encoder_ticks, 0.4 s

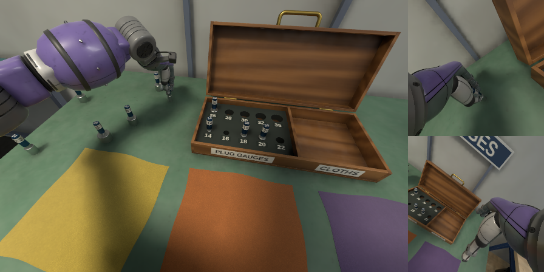R joints 45 118 29 102 -64 87 -156, 390 -352 403, 0 0 -100, 100 0 0, 96, tips 15 -12 123, 21 106 124, 4 106 125, -13 107 122. L joints 111 42 -78 82 57 -65 43, 674 212 53, 0 0 -100, -100 0 0, 7, tips 15 -34 124, 21 -56 126, 3 -57 126, -13 -49 122. Torso joints 360. Base. Head 9 49. Camera 184 12 386, 65 10 -75, 15 -99 0
2557,3395,2378,3208,1318,3039,274,96,15,-12,123,21,106,124,4,106,125,-13,107,122,3310,2530,1161,2976,2700,1309,2533,7,15,-34,124,21,-56,126,3,-57,126,-13,-49,122,360,0,0,2048,2147,2602

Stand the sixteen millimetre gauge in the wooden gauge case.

2557,3395,2378,3208,1318,3039,274,96,15,-12,123,21,106,124,4,106,125,-13,107,122,3336,2530,1176,2978,2719,1276,2519,0,17,-53,117,20,-44,122,4,-49,123,-13,-49,122,360,0,0,2048,2147,2602
